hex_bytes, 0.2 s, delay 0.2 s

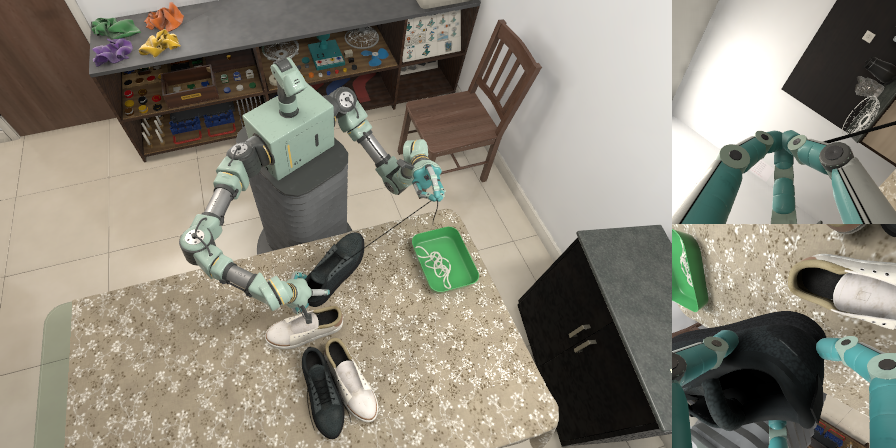R -100 1298 532, 36 86 35, -93 35 10, 82, tips 0 -53 147, 35 20 146, -50 21 146. L 271 1013 710, 11 -29 -95, -85 47 -24, 0, tips 0 5 148, 4 -4 148, -6 -4 148. Base. Camera 1564, -1 85 52, 100 1 0

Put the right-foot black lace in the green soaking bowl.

80A8267F580080080087680080D80080F7F780B8187FD7F181E7C07F4800800800B41800800800800800800800800800800800800
